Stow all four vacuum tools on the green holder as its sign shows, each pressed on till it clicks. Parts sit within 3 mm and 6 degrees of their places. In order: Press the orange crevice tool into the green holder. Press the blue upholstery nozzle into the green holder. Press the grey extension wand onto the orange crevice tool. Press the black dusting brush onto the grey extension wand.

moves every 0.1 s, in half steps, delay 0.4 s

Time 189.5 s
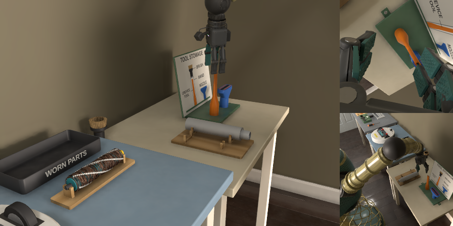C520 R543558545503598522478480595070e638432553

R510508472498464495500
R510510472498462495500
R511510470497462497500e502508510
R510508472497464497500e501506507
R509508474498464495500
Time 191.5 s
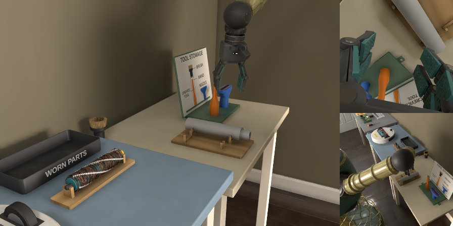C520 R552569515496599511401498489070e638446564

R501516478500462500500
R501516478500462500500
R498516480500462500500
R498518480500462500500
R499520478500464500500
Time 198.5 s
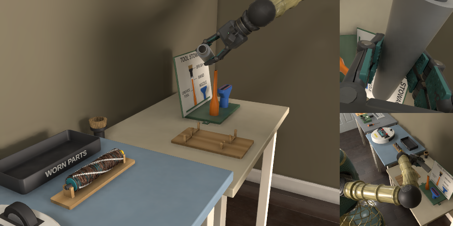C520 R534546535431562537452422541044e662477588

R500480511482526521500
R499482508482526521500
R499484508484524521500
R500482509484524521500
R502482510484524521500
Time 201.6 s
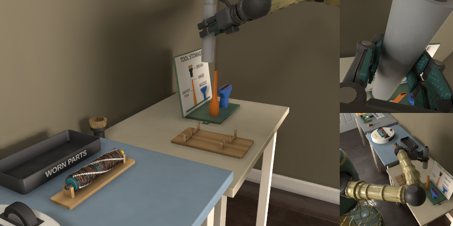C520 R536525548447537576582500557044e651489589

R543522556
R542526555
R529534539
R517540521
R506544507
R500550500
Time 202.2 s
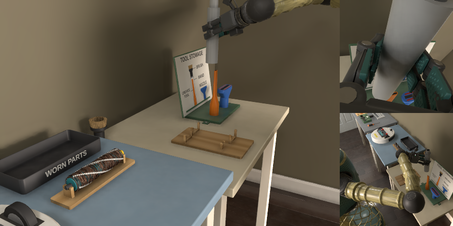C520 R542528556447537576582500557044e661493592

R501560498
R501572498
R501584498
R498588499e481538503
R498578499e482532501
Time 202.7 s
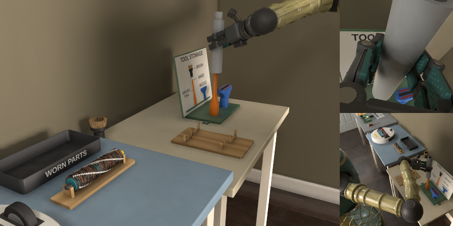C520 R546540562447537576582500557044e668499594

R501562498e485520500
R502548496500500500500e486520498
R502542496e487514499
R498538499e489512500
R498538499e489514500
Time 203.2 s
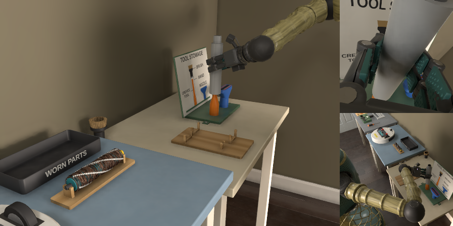C520 R546562562447537576582500557044e663507595

R501540498
R503540499
R501538498
R501538498
R501538498
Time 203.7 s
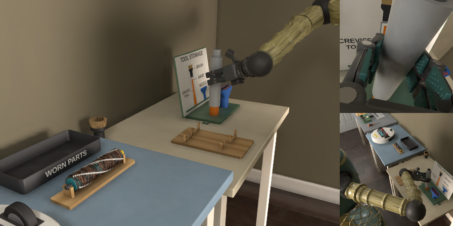C520 R546574561447537576582500557044e659511594

R501538498
R501540498
hold
R502534501
hold
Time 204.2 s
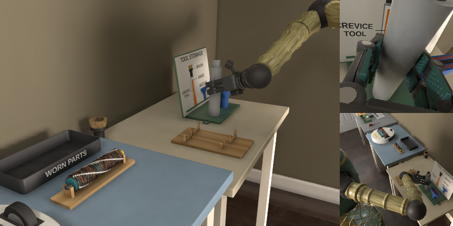C520 R546583561447536577582500557044e656514594

R500518500
R500512500
R500504500
R500500500
R500496500
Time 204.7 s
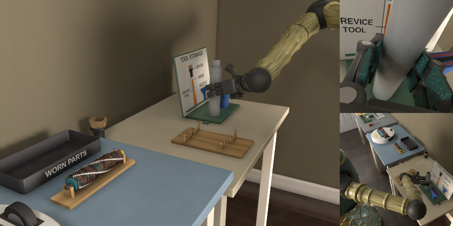C520 R546586561447535577582500557044e655516594

hold
hold
R501496498496500498540
R501496498496500498540
R501496498496500498540
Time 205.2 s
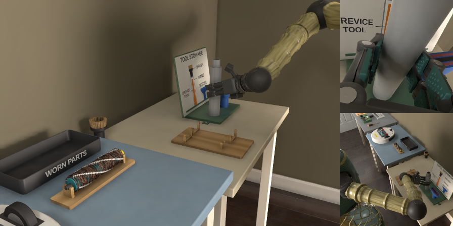C520 R546586561447536577582500557044e655516594

R500500500499500497530
R500500500
hold
hold
hold
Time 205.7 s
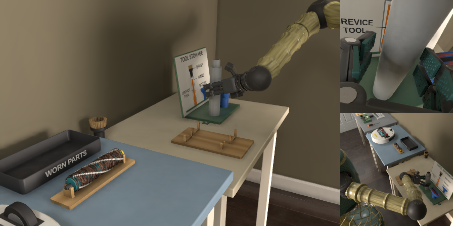C520 R546585561447537576582500557082e656515594

hold
R519486471
R534474441
R523470421498498495500
R496476413496494489500
R459488414495492482500
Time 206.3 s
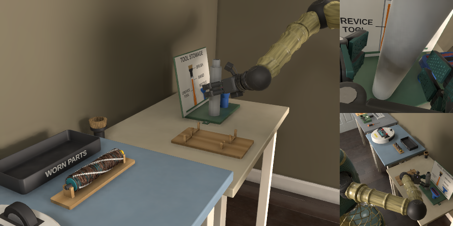C520 R546585561447537576582499557088e656515594

R430496420494490478500
R414498426492488477500
R409500432491486476500e418486467
R405500443488482477500
R399500452485480478500
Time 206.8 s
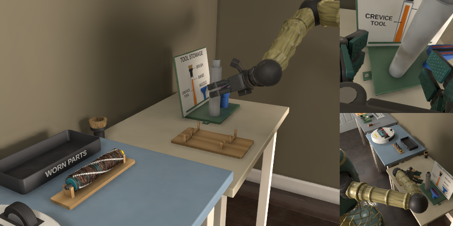C520 R547579542447543573580495560088e643511591

R395498461485480480500
R395500465485478480500
R394498469484478482500
R393496471483478484500
R394494469483476484500
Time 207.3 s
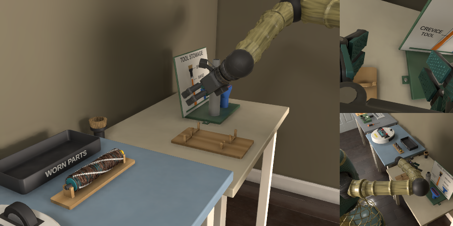C520 R522580525449561561568485572088e620507581

R394492469483476484500e453504467
R393490471482476486500e451512463
R395490472482474486500
R395488472483474488500
R395488472483476488500
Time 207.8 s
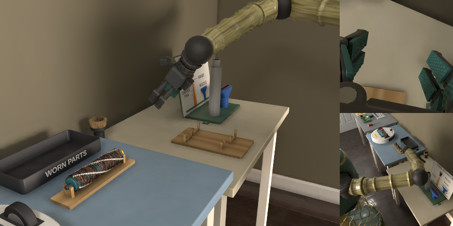C520 R492580516452578541550485586088e606504571

R396500472485476489500
R401516477486478492500
R424538489491486496500
R450548500496494498500
R476534505
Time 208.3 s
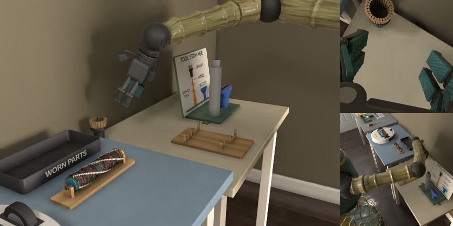C520 R463577508458589517528494596088e590506558

hold
hold
hold
hold
hold
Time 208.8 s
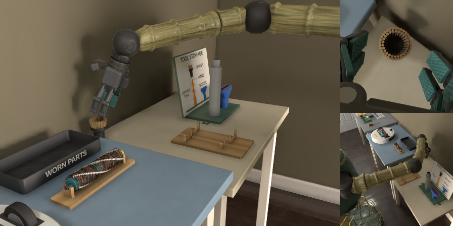C520 R445585505462592506516501599088e578515545

hold
R499500502
hold
hold
hold
R495518496
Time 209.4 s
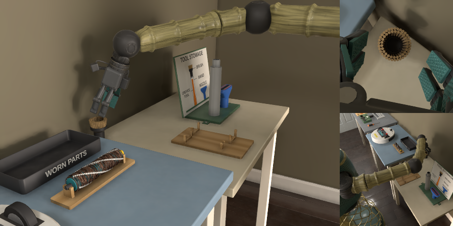C520 R445585505462592506516500599088e578515546

R490538493
R485550495
R480546500
R483538504
R487532501e494530489
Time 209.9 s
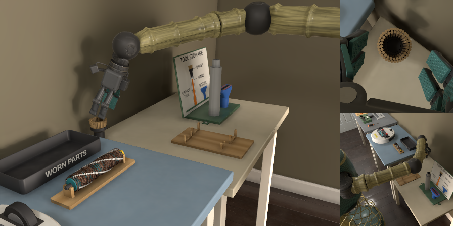C520 R445588505462592506516500599088e578516545

R492522499e493520491
R496510500e496506494
Re502500501
hold
hold
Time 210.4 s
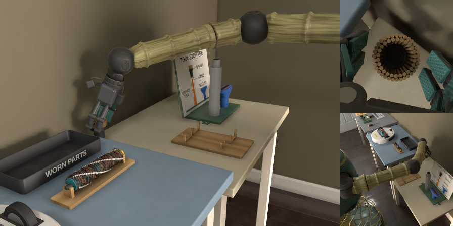C520 R440600505462592506516500599088e574523540

R499496502500500500460
R501498498500500500460
R501500498500500500460
R500502500500500500460
R499502502500500500490
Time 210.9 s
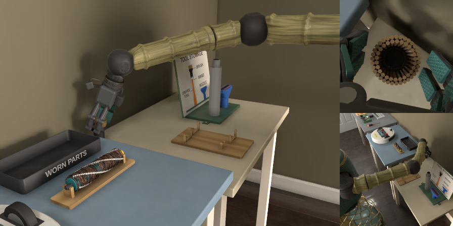C520 R440600505462592506516500599088e574525540

R500502500500500500490
R500502500500500500490
hold
hold
hold
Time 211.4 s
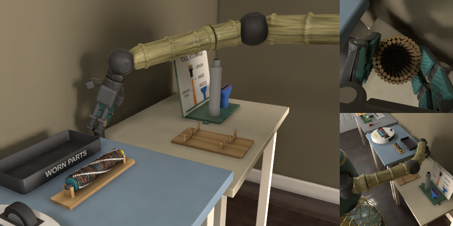C520 R440600505461592506516500599056e574524540

hold
R500472500
R504442500
R520422504500502500500
R539426510501504498500
R561436520500506500500
R580450526500510500500
R590454528499510497500
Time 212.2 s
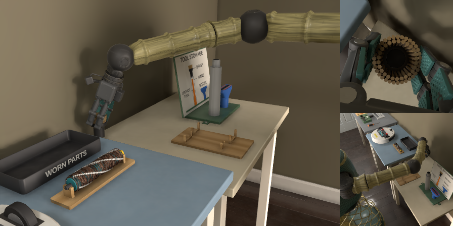C520 R440594505461592506516500599056e575521541

R593454527499510497500
R593456527499510497500
R592456529501512498500e569476558
R590456528501512498500
R590458528499510497500
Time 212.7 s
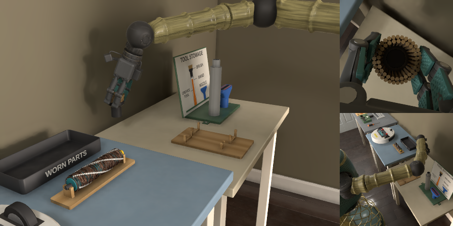C520 R458577511461592509523500597056e588509556

R593458527499510497500
R593456527501510498500
R590456528501512498500
R590456528499512497500
R590456528499510497500e576486535
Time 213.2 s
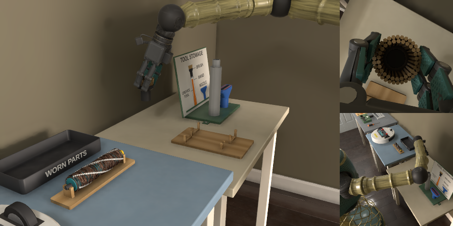C520 R483566518462592513533500594056e608501572

R593456527501510498500e579490534
R593454527501512498500e577488529
R591456526501512498500e579490528
R590456528499510497500e579492523
R590456528499510497500e584494523
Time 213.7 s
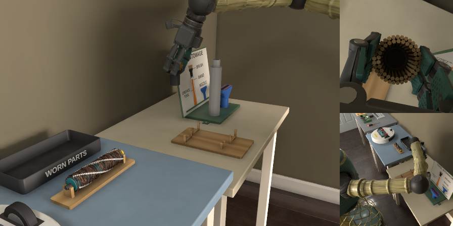C520 R508554526464592517542500591056e629495583

R590456528500512500500e584500521
R588458527500512500500
R577464523501510498500
R560470517501506498500
R533484510501504498500
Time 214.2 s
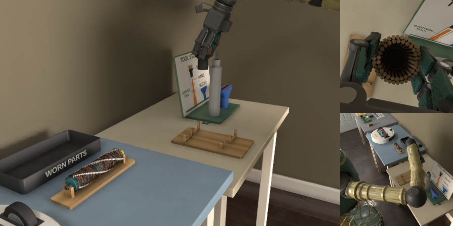C520 R533542533466592520551500586056e652493590

hold
hold
R499500497
R501498498
hold
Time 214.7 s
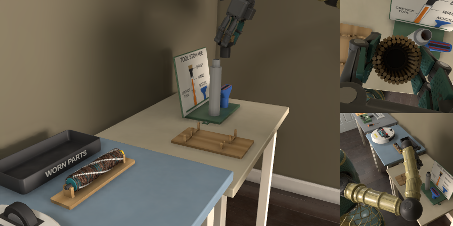C520 R551533539467592523557500582056e669494593

R499498497
hold
hold
R501498498
hold
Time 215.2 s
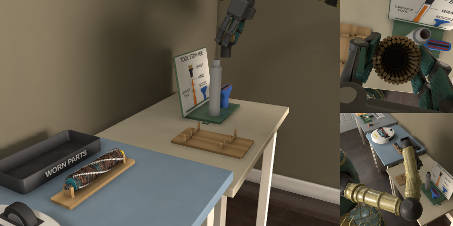C520 R552533539468592523558500582056e669493593

hold
R494502530
R486504563
R482506582498500499500
R483508584
R486514568
R490522548501500503500
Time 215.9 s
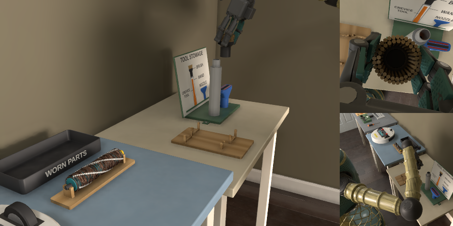C520 R551533541468592523558500582056e670494593

R493530525
R497532507e501520503
R499532497
R502532496
R501532498
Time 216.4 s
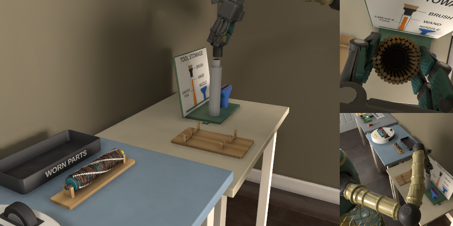C520 R547537561468592522558501582056e676498595

R501532498
R500530500
R500540500
R502542501
hold
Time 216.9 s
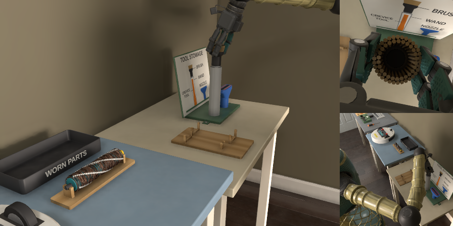C520 R547546562467592522558501582056e676502595

hold
hold
R500540500495500496540
R500540500495500496540
R499536502497500497540
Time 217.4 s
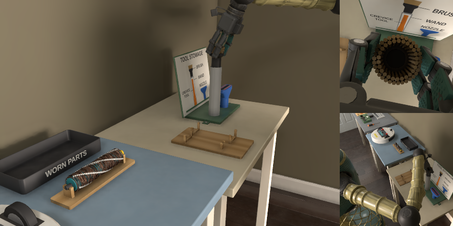C520 R547547562466591524558500582057e676502595

R499502502500500500527
hold
hold
hold
hold
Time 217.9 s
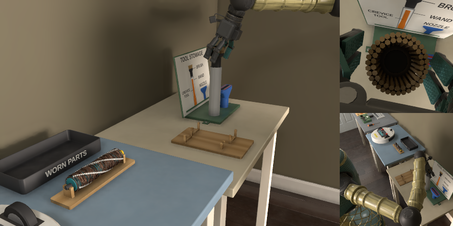C520 R546553562468592522558500582101e676503595

hold
hold
R501498498
R503494497
R513470490
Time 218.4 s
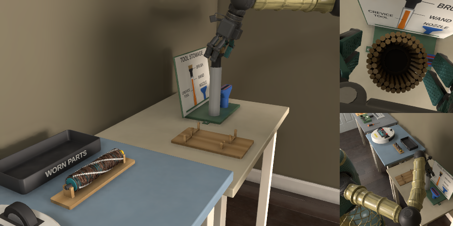C520 R547552562468592522558500582100e676503595

R523444482
R536434472
R547438466
R558448457
R565460452
